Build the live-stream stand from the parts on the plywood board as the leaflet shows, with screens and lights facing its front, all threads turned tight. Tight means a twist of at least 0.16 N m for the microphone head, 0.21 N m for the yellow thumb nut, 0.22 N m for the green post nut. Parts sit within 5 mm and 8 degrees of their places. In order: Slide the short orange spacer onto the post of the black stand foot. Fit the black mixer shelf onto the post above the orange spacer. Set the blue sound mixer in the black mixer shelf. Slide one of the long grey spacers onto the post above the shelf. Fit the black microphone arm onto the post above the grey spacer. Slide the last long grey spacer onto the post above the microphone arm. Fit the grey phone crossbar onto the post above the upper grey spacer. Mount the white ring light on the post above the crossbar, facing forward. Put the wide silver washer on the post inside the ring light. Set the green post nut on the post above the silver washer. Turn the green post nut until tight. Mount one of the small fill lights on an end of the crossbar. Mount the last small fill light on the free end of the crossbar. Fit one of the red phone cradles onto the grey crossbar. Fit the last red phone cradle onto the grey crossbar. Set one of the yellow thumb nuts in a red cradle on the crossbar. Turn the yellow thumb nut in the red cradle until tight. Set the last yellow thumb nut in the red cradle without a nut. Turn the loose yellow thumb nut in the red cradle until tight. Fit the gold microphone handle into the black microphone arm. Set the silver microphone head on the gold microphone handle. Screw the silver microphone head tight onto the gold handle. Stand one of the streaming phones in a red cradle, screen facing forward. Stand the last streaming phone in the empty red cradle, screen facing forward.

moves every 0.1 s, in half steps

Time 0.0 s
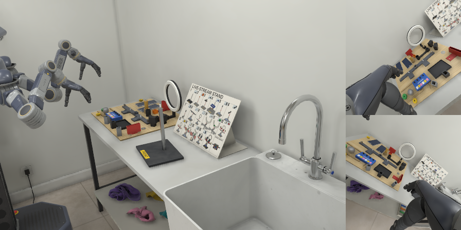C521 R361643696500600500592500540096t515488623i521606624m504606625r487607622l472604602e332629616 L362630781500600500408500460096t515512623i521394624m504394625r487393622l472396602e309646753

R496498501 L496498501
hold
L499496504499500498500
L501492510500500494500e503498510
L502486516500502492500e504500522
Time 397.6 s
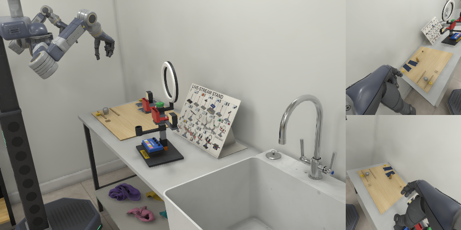C521 R405584693485598510557500582055t515512624i523582626m506582625r490540566l478539559e357574615 L322584836501598482400499491062t515505624i515401626m506456574r490460566l479460559e237583837

R491508511500498500500t500505500i500495500m500495500e512520507
R486522525500496500500e522540513
R483538542499492498500t500505500i500495500m500495500
R478550556499490498500t500504500i500496500m500496500
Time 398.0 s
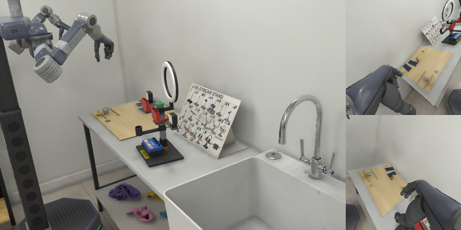C521 R402588698485599509554500584046t515516624i523577626m506577625r490540566l478539559e360580617 L322584836501598482400500491062t515505624i515401626m506456574r490460566l479460559e237583837

R474558565499488498500i500498500m500498500
R472562572499484496500i500498500m500498500
R471564574499482496500t500503499i500497499m500498499e536524525
R470566573499480498500t500509499i500494499m500495499r500500498l501500498e537520529
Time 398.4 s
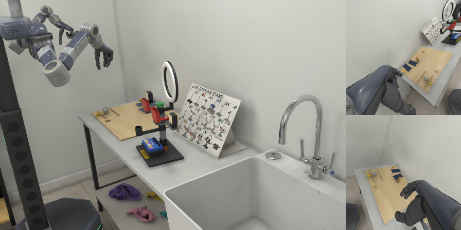C521 R397602714486599506544501590040t515519624i523574625m506574625r490540566l478539559e367586622 L322584836501598482400500491062t515505624i515401626m506456574r490460566l479460559e237583837

R470566573499480496500t499500500i501500500m501500500r500501500l501500501e541524534
R471564574501480496500t500498501m500501501r500500501e545526542
R471564574501478496500r500500501
R470566573501476496500t500498500i500501500
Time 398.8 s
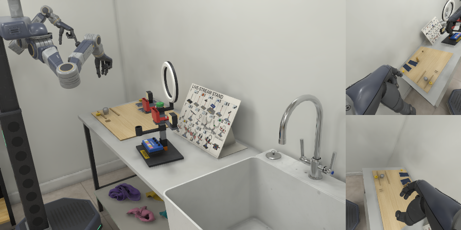C521 R391617731488599503529501596039t515520625i524574625m506574626r490540566l479539560e377591631 L322584836501598482400500491062t515505624i515401626m506456574r490460566l479460559e237583837

R470566573501476496500
R471564574501476496500
R473564574501476496500e541522565
R472566572501476496500
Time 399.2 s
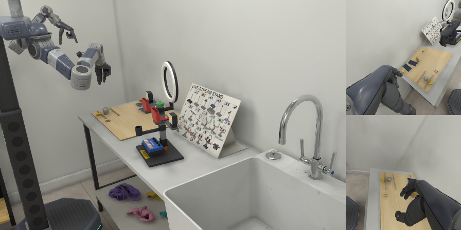C521 R385632747490599501510500599040t515519624i524574625m506574626r490540566l479539560e387598645 L322584836501598482400500491062t515505624i515401626m506456574r490460566l479460559e237583837

R472566572500474494500
R470566573501474496500
R470566573501476496500
R472564572503476495500
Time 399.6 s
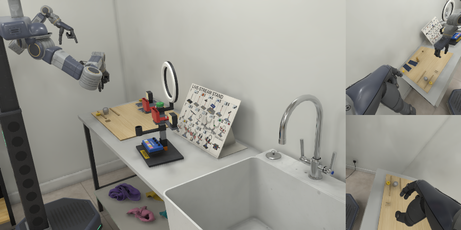C521 R378647764493600499490501600040t515519624i524574625m506574626r490540566l479539560e392604662 L322584836501598482400499491062t515505624i515401626m506456574r490460566l479460559e237583837

R472564572503476495500e514518579
R472566572503478495500e510514582
R472566572503478495500
R472566572503478497500
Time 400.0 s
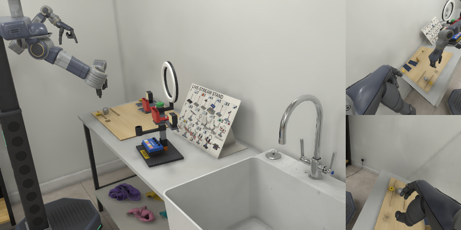C521 R372662780496600498472501596040t515519624i524574625m506574626r490540566l479539560e394608680 L322584836501598482400500491062t515505624i515401626m506456574r490460566l479460559e237583837

R472564572503480497500
R472564572501482498500
R472564572501484498500
R474564571503484497500e470510587
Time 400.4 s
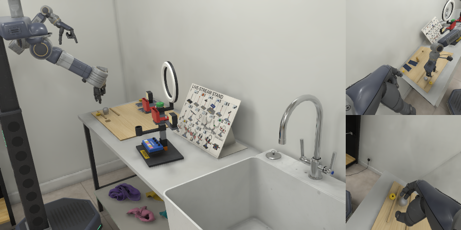C521 R365677797498600498458501591040t515519624i524574625m506574626r490540566l479539560e390612699 L322584836501598482400500491062t515505624i515401626m506456574r490460566l479460559e237583837

R477558567503486497500e465508582
R479550560504490499500e460508573
R483538544504494499500
R489526528
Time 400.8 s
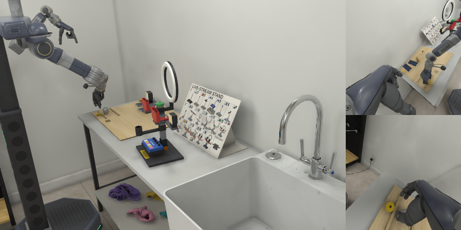C521 R360688810500600499450501587040t515519624i524574625m506574626r490540566l479539560e382613715 L322584837501598482400500491062t515505624i515401626m506456574r490460566l479460559e237583837

R495512514502500499500
hold
hold
hold
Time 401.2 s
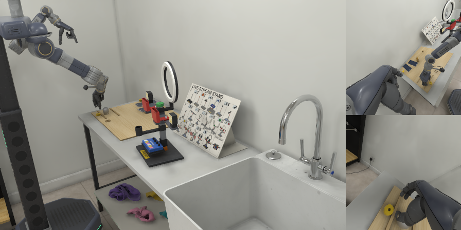C521 R359690812500600500450500587040t515519624i524574625m506574626r490540566l479539560e380614718 L322584836501598482400500491062t515505624i515401626m506456574r490460566l479460559e237583837

hold
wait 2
R501496498
hold
hold
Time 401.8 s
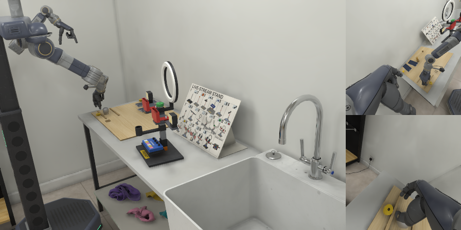C521 R360690812500600500450500587040t515519624i524574625m506574626r490540566l479539560e380614718 L322584836501598482400500491062t515505624i515401626m506456574r490460566l479460559e237583837

hold
R497508490500498500500
R495518483
R496524476
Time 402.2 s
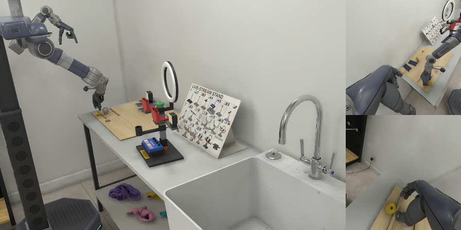C521 R359693810500600500449500586040t515519624i524574625m506574626r490540566l479539560e380615717 L322584836501598482400500491062t515505624i515401626m506456574r490460566l479460559e237583837

R495526474502498499500
R494524477
R495522483
R499522490
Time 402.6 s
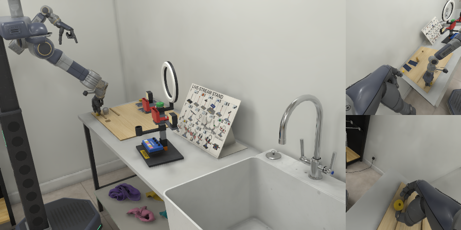C521 R359698806500600500448500586040t515519624i524574625m506574626r490540566l479539560e379618713 L322584836501598482400500491062t515505624i515401626m506456574r490460566l479460559e237583837

R498520494
R497510497
R499502498
hold
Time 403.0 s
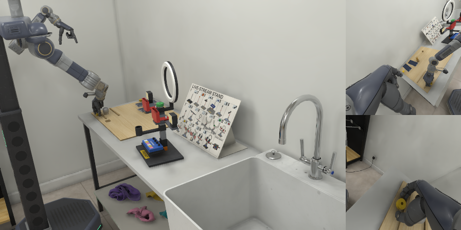C521 R358701806500600500449500586040t515519624i524574625m506574626r490540566l479539560e377619714 L322584836501598482400500491062t515505624i515401626m506456574r490460566l479460559e237583837

hold
Rt500504500i500496500m500495500
Rt500505500i500495500m500494500
Rt500505500
Rt500504500i500495500m500494500
